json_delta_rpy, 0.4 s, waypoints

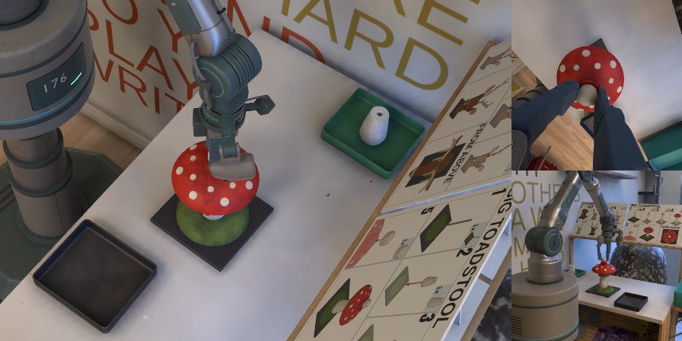R 566 0 215, -1 -1 -100, 71 -70 0, 31. Camera 997 -574 1317, -29 46 -84, 77 63 8

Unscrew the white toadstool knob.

{"arm": {"position": {"x": 4.1, "y": 13.6, "z": 0.9}, "rotation": {"roll": 0.8, "pitch": -0.1, "yaw": 56.0}, "grip": 0.21}}
